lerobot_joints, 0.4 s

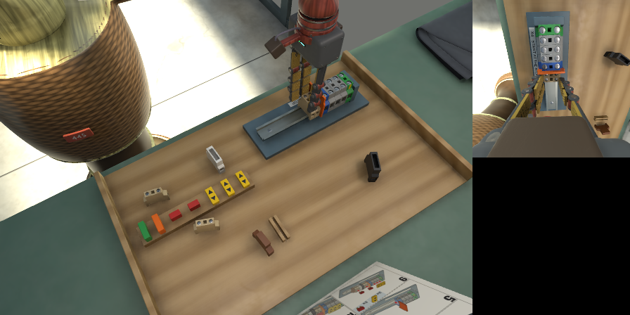R joints -59 23 35 87 -3 33 -40, 341 500 89, 4 1 -100, 98 19 4, 34. Torso joints 261. Camera 738 235 644, -48 12 -87, 33 94 -5
{"j1.pos": -58.9, "j2.pos": 22.8, "j3.pos": 34.9, "j4.pos": 86.8, "j5.pos": -3.0, "j6.pos": 33.2, "j7.pos": -39.6, "grip.pos": 26, "t1.pos": 260.8}

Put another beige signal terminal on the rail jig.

{"j1.pos": -59.0, "j2.pos": 22.8, "j3.pos": 34.9, "j4.pos": 86.8, "j5.pos": -2.9, "j6.pos": 33.4, "j7.pos": -39.5, "grip.pos": 39, "t1.pos": 260.8}
